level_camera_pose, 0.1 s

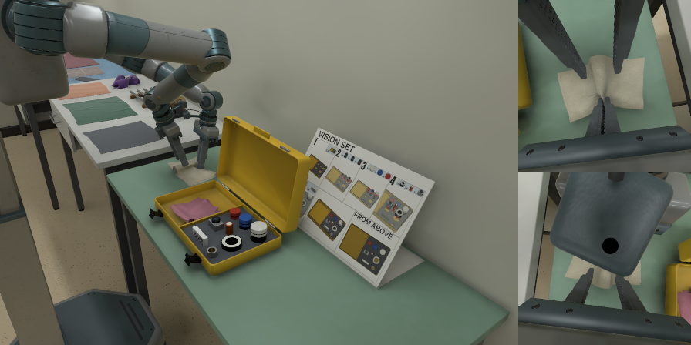R -290 684 1390, 23 96 14, 51 0 -86, 52. L -227 726 1425, -20 97 -12, -51 0 86, 3. Base. Camera 743, 0 47 88, 100 -1 0
R428671598523596514551500414052 L443681606480597488449500586003 B500500500

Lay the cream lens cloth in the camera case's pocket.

R430677599520597512551500414052 L443681606480597488449500586006
